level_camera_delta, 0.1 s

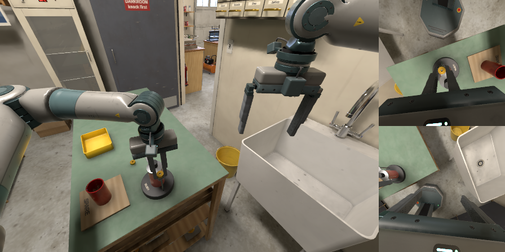R 218 259 330, 0 100 0, 100 0 -7, 128. L -103 442 316, 0 100 0, -94 0 -34, 23. Base. Camera 1440, 0 60 80, 100 0 0

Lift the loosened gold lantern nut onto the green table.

R500500500 L500499500500429500494
